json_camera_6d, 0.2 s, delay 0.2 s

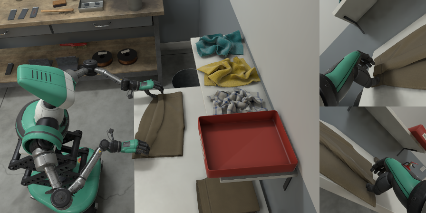R -90 242 1714, 63 50 60, 78 -46 -43, 42, tips 15 18 124, 21 75 126, 4 76 125, -13 75 122, -27 78 109. L -10 -80 1993, 63 49 60, -77 47 43, 43, tips 15 -18 124, 21 -75 125, 4 -75 125, -13 -76 121, -28 -78 109. Base. Camera 2241, -6 -67 -74
{"right": {"position": [-0.090, 0.242, 1.714], "rotation": [-0.060, -0.733, 0.677, 0.778, -0.460, -0.429], "gripper": 0.042, "thumb": [0.015, 0.018, 0.124], "index": [0.021, 0.075, 0.126], "middle": [0.004, 0.076, 0.125], "ring": [-0.013, 0.075, 0.122], "little": [-0.027, 0.078, 0.109]}, "left": {"position": [-0.010, -0.080, 1.993], "rotation": [0.071, 0.733, -0.676, -0.770, 0.471, 0.430], "gripper": 0.043, "thumb": [0.015, -0.018, 0.124], "index": [0.021, -0.075, 0.125], "middle": [0.004, -0.075, 0.125], "ring": [-0.013, -0.076, 0.121], "little": [-0.028, -0.078, 0.109]}, "base": [0.000, 0.000, 0.000]}

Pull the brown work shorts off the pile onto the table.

{"right": {"position": [-0.115, 0.243, 1.713], "rotation": [-0.061, -0.732, 0.678, 0.815, -0.429, -0.390], "gripper": 0.048, "thumb": [0.014, 0.012, 0.124], "index": [0.021, 0.075, 0.126], "middle": [0.004, 0.076, 0.125], "ring": [-0.013, 0.075, 0.122], "little": [-0.027, 0.078, 0.109]}, "left": {"position": [-0.033, -0.080, 1.991], "rotation": [0.071, 0.734, -0.675, -0.811, 0.437, 0.389], "gripper": 0.043, "thumb": [0.015, -0.018, 0.125], "index": [0.020, -0.076, 0.125], "middle": [0.004, -0.076, 0.125], "ring": [-0.013, -0.076, 0.121], "little": [-0.028, -0.078, 0.109]}, "base": [0.000, 0.000, 0.000]}
